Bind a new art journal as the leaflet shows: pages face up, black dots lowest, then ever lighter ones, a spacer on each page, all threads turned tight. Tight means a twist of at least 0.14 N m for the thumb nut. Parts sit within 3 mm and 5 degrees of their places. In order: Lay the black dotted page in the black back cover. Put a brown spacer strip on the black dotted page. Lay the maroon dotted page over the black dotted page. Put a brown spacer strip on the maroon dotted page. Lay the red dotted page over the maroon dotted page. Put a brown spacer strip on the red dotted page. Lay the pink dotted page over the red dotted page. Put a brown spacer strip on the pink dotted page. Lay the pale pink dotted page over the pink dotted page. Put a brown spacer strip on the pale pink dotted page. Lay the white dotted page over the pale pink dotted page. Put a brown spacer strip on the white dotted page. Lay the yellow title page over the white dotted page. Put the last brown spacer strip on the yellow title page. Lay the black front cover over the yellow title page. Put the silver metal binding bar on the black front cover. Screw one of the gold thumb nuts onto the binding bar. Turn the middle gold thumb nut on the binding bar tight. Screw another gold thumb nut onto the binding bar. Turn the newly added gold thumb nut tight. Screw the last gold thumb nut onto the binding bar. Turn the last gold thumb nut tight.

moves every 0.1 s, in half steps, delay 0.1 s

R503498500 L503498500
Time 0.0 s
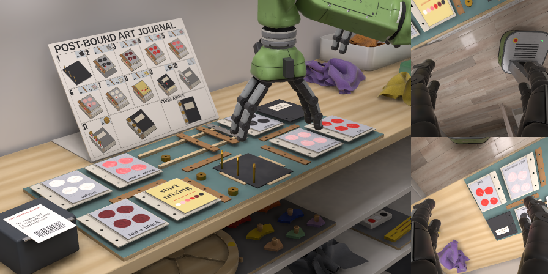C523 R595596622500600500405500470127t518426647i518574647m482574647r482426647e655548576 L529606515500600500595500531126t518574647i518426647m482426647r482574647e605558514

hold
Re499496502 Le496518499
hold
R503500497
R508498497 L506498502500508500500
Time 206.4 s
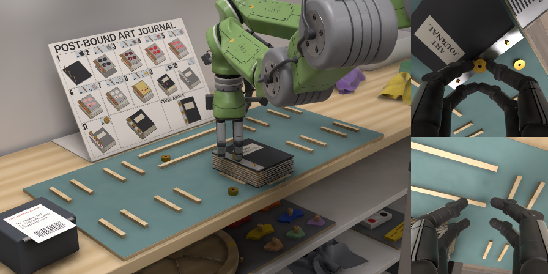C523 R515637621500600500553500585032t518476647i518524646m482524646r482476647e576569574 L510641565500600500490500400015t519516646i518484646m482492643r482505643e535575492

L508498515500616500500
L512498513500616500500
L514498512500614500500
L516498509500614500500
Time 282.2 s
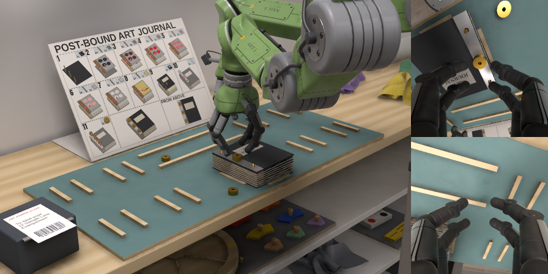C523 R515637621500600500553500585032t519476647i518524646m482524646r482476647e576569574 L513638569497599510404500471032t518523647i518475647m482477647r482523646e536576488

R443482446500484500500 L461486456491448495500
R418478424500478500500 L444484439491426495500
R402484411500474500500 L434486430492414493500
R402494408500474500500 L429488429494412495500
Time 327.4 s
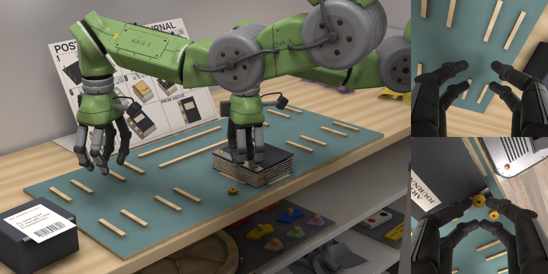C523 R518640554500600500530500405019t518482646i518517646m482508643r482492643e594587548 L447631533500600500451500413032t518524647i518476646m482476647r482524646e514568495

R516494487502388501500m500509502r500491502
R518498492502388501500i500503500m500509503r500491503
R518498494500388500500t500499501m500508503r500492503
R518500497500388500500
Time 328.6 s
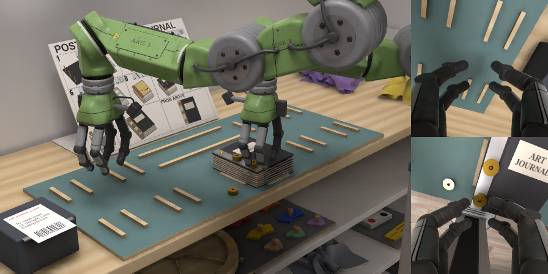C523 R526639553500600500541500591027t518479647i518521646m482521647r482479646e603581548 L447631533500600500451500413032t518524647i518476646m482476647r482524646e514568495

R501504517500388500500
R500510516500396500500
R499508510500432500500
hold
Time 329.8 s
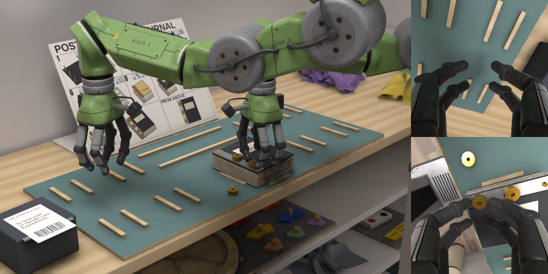C523 R526641557500600500454500589022t518482647i518520646m482519647r482480646e603578548 L447631533500600500451500413032t518524647i518476646m482476647r482524646e514568495

R504502493499546502500t500500499i500501500r500504500
R506500487500588500500t500505498i500495498m500496499r500504499
R504500483500610500500t500509497i500490497m500492497r500508497
R502500483500614500500t500511496i500486495m500489495r500511495
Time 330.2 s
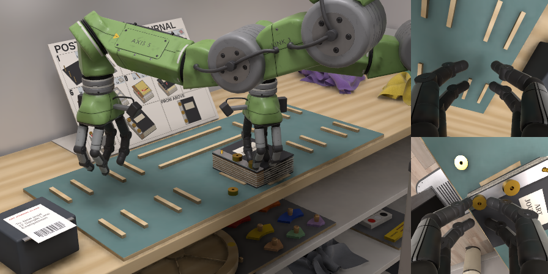C523 R527641556500600500483500599019t518483647i518518647m482515646r482485646e604579548 L447631533500600500451500413032t518524647i518476646m482476647r482524646e514568495

R497498482500616500500r500509496
R493498484500616500500t500511496i500486495
R490498487500616500500
R489498488499616502500
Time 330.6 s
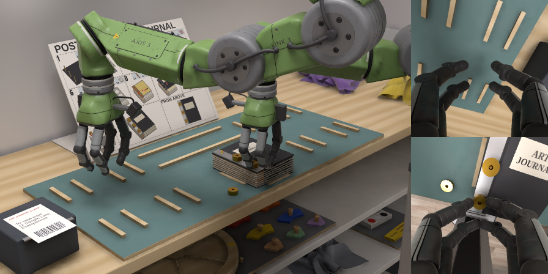C523 R526641552500600500561500579016t518485646i518516646m482506643r482493643e603582548 L447631533500600500451500413032t518524647i518476646m482476647r482524646e514568495

R487498491499614502500
R485498495500616500500
R486498498500616500500
R486498501500616500500
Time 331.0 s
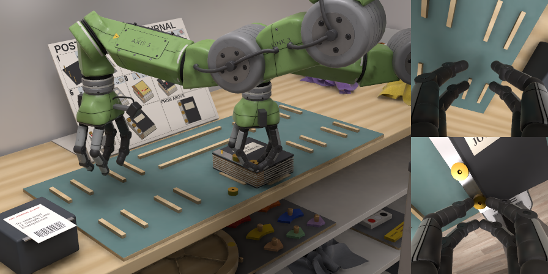C523 R523641551500600500600500509016t518485647i518517646m482506643r482493643e600584547 L447631533500600500451500413032t518524647i518476646m482476647r482524646e514568495

R485498505500614500500
R488498508500614500500
R491498511500614500500t500509497i500487496m500498500r500502500
R492498512500608500500
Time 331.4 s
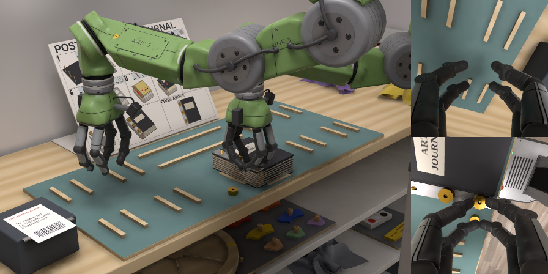C523 R519641552500600500575500433016t518485647i518516646m482506643r482493643e596586548 L447631533500600500451500413032t518524647i518476646m482476647r482524646e514568495

R496498507500570500500
R500498503500528500500t500509497i500489496m500499500r500501500
Rt500508497i500491496m500501500r500499500
Rt500507497i500493497m500502500r500497500
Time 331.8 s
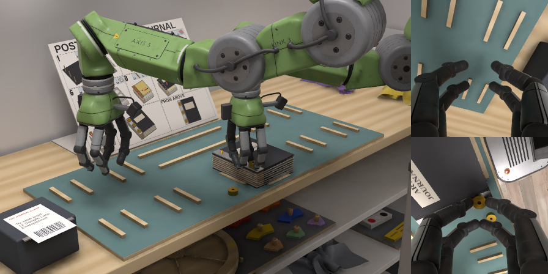C523 R518641554501600500532500405016t518484647i518516647m482507643r482493643e594587548 L447631533500600500451500413032t518524647i518476646m482476647r482524646e514568495

Rt500505498i500495498m500504501r500495501
Rt500504499i500496499m500503501r500497501
R501498498t500501499i500498499m500500501r500501500
R501496498499494502500t500499500i500501500m500498499
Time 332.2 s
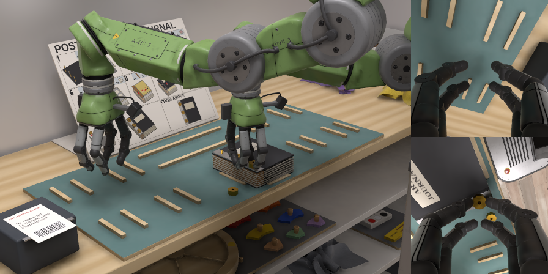C523 R518641554500600500532500405017t518484647i518517647m482510644r482489644e594587548 L447631533500600500451500413032t518524647i518476646m482476647r482524646e514568495

R504492493499456502500t500499500m500499499r500501499
R508490488502416501500t500499500i500502500m500501499r500499500
R515490486502394501500t500498500i500502500m500503500r500498500
R516492487500390500500t500495500i500505500m500509502r500492502
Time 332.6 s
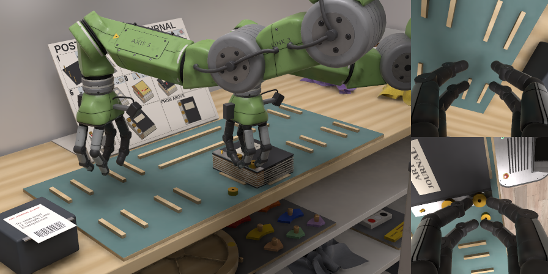C523 R518640552500600500558500419020t518483647i518518647m482509643r482490643e595586548 L447631533500600500451500413032t518524647i518476646m482476647r482524646e514568495

R518494492500388500500i500503500m500510502r500491502
R518498494500388500500m500509502r500491502
R520500498500388500500m500506502
R520500501500388500500t500500499r500497501
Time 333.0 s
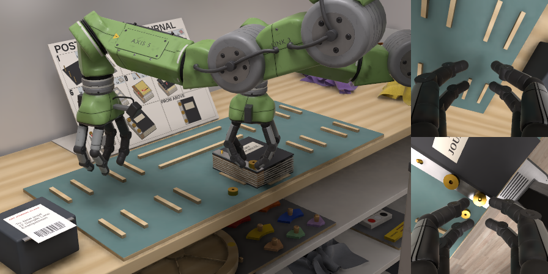C523 R521639551500600500599500485028t518478647i518521647m482518645r482482645e598584548 L447631533500600500451500413032t518524647i518476646m482476647r482524646e514568495

R519498506500390500500r500498501
R516498509498390499500m500501500
R514502512491388489500
R510504513486396483500
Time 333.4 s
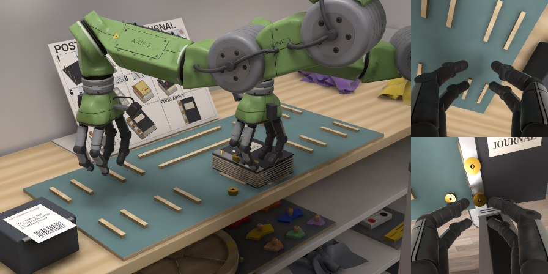C523 R525639551501600499580500560028t518478646i518522647m482521647r482479646e601582548 L447631533500600500451500413032t518524647i518476646m482476647r482524646e514568495

R505506510488434487500
R502508504495472493500
hold
R503500500500500500500
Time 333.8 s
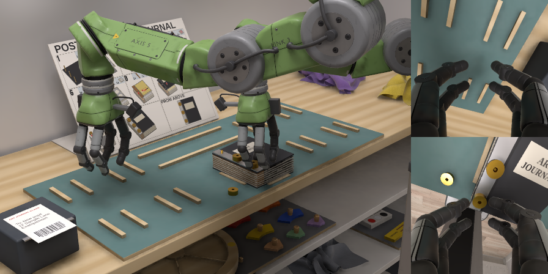C523 R526640553511599495541500591028t518478646i518522647m482521646r482479647e596579549 L447631533500600500451500413032t518524647i518476646m482476647r482524646e514568495

hold
hold
R501502498t500502500i500497500m500497500r500503500
R500506500t500508500i500491500m500492500r500508500
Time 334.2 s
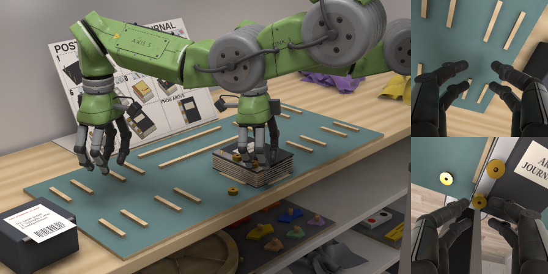C523 R526640553511599495541500591028t518478646i518522647m482521646r482479647e596579549 L447631533500600500451500413032t518524647i518476646m482476647r482524646e514568495

R503506500t500504501i500498500m500498500r500502500
R503504500t500507498i500489497m500490497r500511497
R504506498t500513493i500478490m500480490r500521490
R504508498t500522489i500468483m500469483r500531483
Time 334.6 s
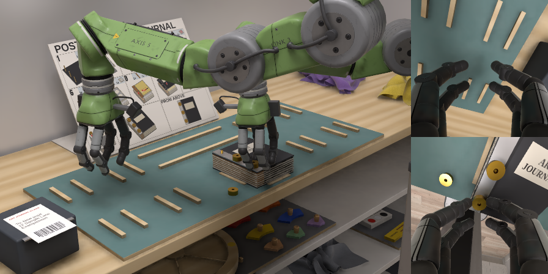C523 R526641553511599495541500591019t518483647i518517646m482516646r482484646e596579549 L447631533500600500451500413032t518524647i518476646m482476647r482524646e514568495

Rt500522489i500468483r500525485
Rt500523489i500468483m500478488r500522488
hold
R501504498500504500500
R501504496500524500500
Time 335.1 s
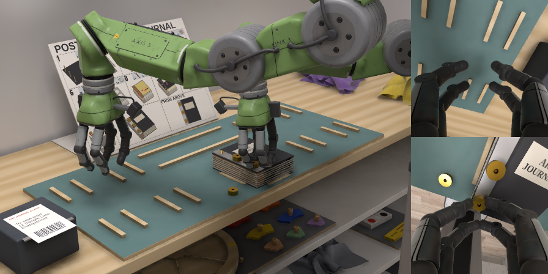C523 R526642553511599495541500591014t518485645i518515645m482505642r482495642e596580549 L447631533500600500451500413032t518524647i518476646m482476647r482524646e514568495

R500504494498546499500
R498504493498558499500
R498504493498562499500
R498504493500562500500
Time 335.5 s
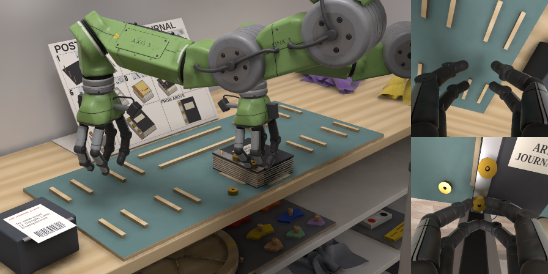C523 R525642553509599493564500577014t518485645i518515645m482505642r482495642e596581549 L447631533500600500451500413032t518524647i518476646m482476647r482524646e514568495

R497504492500562500500
R495502493498562499500
R497502495497558500500
R498502496497538500500
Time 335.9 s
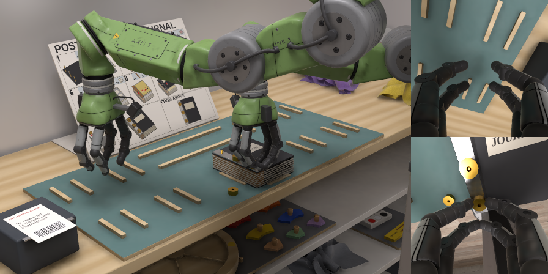C523 R524642551505599490591500543014t518485645i518515645m482505642r482495642e597583549 L447631533500600500451500413032t518524647i518476646m482476647r482524646e514568495

hold
hold
hold
R503502497500500500500
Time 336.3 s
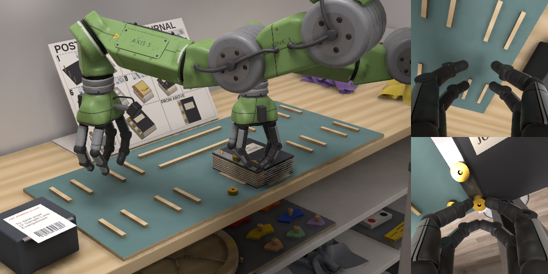C523 R523642551503599488596500527014t518485645i518515645m482505642r482495642e598584549 L447631533500600500451500413032t518524647i518476646m482476647r482524646e514568495

R501500498
hold
hold
hold
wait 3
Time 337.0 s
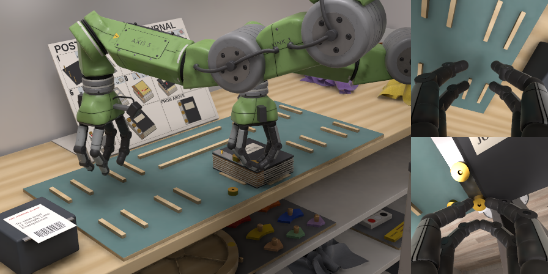C523 R523642551503599488596500527015t518485645i518515645m482506642r482495642e598584549 L447631533500600500451500413032t518524647i518476646m482476647r482524646e514568495

Rm500480487r500520487
Rt500516493i500477490m500486492r500514491
Rt500505498i500493498m500497498r500503498
Rt500499500i500501500m500503500r500497500
R503500500t500499500i500501500m500504500r500496500
Rt500498500i500501500m500505500r500496500
Rt500498499i500502500r500496500
Rt500497499i500503500
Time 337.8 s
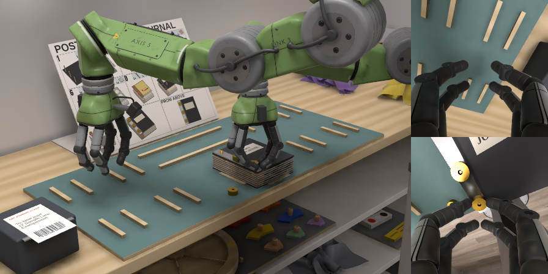C523 R523642551503599488596500527019t518482646i518517645m482510642r482491642e598584549 L447631533500600500451500413032t518524647i518476646m482476647r482524646e514568495

Rt500498500
R501498498t500500501i500503500
R501494498i500503501r500501501
R504490498502494501500t500501500m500500501r500500501
R506490500507474504500t500499500i500500501m500506502r500494502
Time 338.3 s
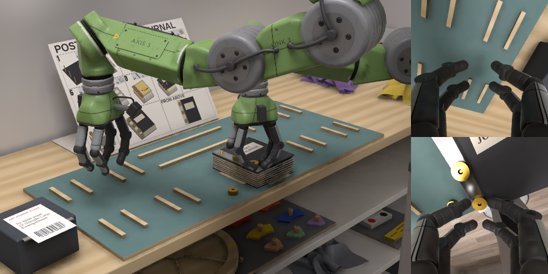C523 R523641551503599488596500527024t518481646i518520645m482512642r482489642e598584549 L447631533500600500451500413032t518524647i518476646m482476647r482524646e514568495

R510494501512452505500i500500501m500508504r500491503
R513496500515442507500t500498501i500500501
R511496502512440508500m500505502r500494502
R509496505502440501500i500501500m500503501
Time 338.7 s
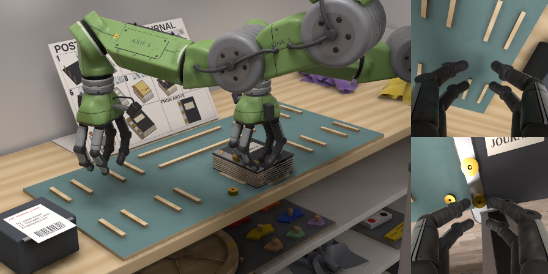C523 R525640551502600496585500553025t518480646i518521646m482518646r482482645e600583548 L447631533500600500451500413032t518524647i518476646m482476647r482524646e514568495

R506496508494440492500
R505498510490440487500
R503498508492444488500
R502502504495466493500
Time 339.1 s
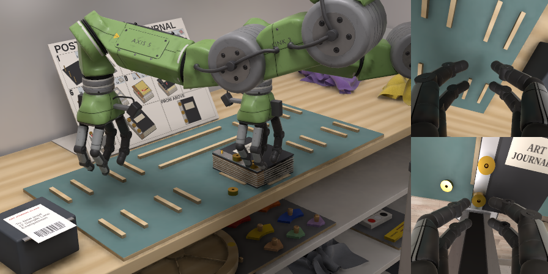C523 R526639553507600496555500584027t518479647i518521646m482521646r482479646e598580548 L447631533500600500451500413032t518524647i518476646m482476647r482524646e514568495

R502508501
R503506500500498500500
hold
R503498500
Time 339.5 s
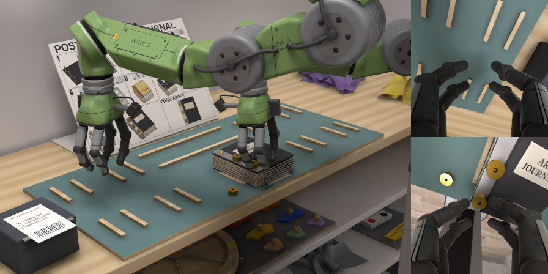C523 R526641553511599495541500591027t518479647i518522646m482521646r482479646e596579549 L447631533500600500451500413032t518524647i518476646m482476647r482524646e514568495

hold
Rt501503500i500497500m500497500r500502500
R503504500t501509500i500492500m500491500r500508500
R501506498t500501500i500499500m500498500r500501500
R501506498t500507497i500489496m500489496r500511496
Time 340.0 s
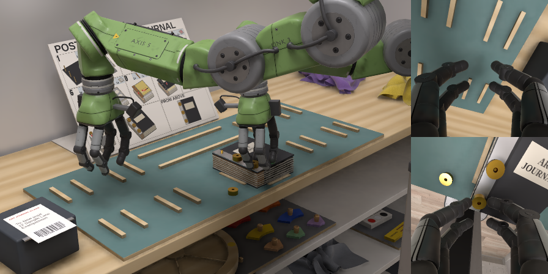C523 R526641553511599495541500591019t519483647i518518646m482517647r482483646e596580549 L447631533500600500451500413032t518524647i518476646m482476647r482524646e514568495

R503504500t500515493i500479490m500479490r500521490
R503506500t500523488i500467483m500469482r500531483
Ri500469484m500476486r500524487
Rt500523489i500468484m500479488r500521489
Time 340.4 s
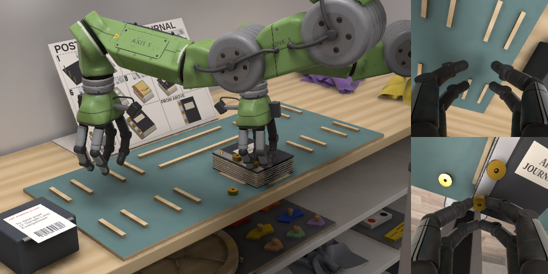C523 R526642553511599495541500591015t518485645i518515645m482505641r482495641e596580549 L447631533500600500451500413032t518524647i518476646m482476647r482524646e514568495

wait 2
R503504500498506499500
R500504497498526499500
R500504494498548499500
R498504493500560500500
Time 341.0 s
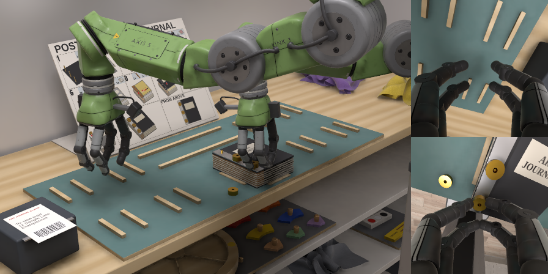C523 R526642553510599494548500588014t518486645i518515645m482505642r482495642e596580549 L447631533500600500451500413032t518524647i518476646m482476647r482524646e514568495

R498504493500562500500
R497504495498562499500
R497504495498562499500
R495502496498562499500
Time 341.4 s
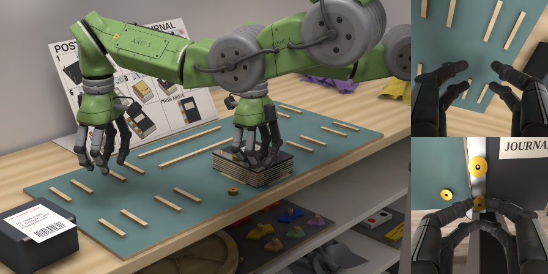C523 R525642552507599490580500560014t518486645i518515645m482505642r482495642e597582549 L447631533500600500451500413032t518524647i518476646m482476647r482524646e514568495

R495502496500556500500
R500502497500534500500
R501502498500514500500
hold
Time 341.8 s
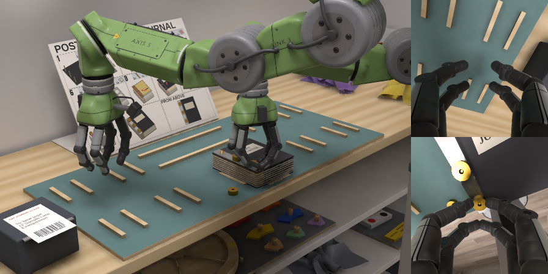C523 R523642551503599489596500528014t518486645i518515645m482505642r482495642e598584549 L447631533500600500451500413032t518524647i518476646m482476647r482524646e514568495

hold
R503500500
hold
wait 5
Rm500480488r500519489
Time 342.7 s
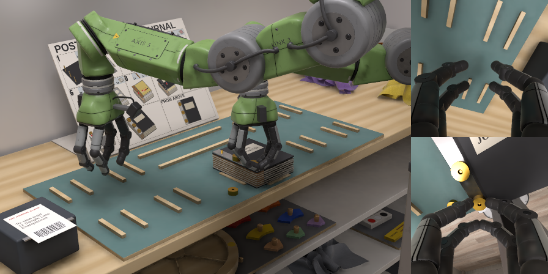C523 R523642551503599489596500527014t518485645i518515645m482505642r482495642e598584549 L447631533500600500451500413032t518524647i518476646m482476647r482524646e514568495

Rt500521490i500471486m500482489r500517489
Rt500510496i500486495m500493496r500507496
Rt500499500i500500501m500503500r500497500
Rt500499500i500501500m500504500r500496500
R503500500t500499500i500502500m500505500r500495500
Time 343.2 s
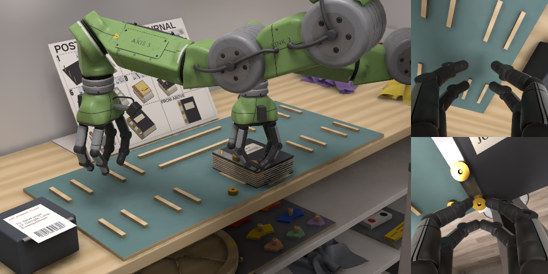C523 R523642551503599489596500527017t518484646i518516645m482507642r482493642e598584549 L447631533500600500451500413032t518524647i518476646m482476647r482524646e514568495

Rt500499500i500502500
Rt500497499i500503500m500503500r500497500
Ri500504500
Rr500500501
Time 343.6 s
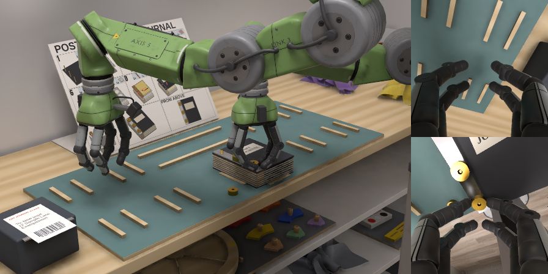C523 R523642551503599489596500527021t518481646i518518645m482511642r482489642e598584549 L447631533500600500451500413032t518524647i518476646m482476647r482524646e514568495

R501496498t500501500m500500501
R501490498i500503501
R506488500503482503500t500500501i500501501m500503502r500497501
R510492501509458505500i500500501m500506502r500493502
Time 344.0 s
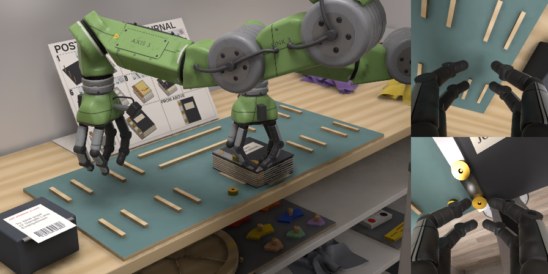C523 R523641551503599489596500528024t518481645i518521645m482512643r482489643e598584549 L447631533500600500451500413032t518524647i518476646m482476647r482524646e514568495

R510496501515444507500t500498501m500507503r500492503
R510496501516440509500i500500501m500507503r500493503
R510496503507440504500
R508496507495440496500t500499500m500503501r500497501
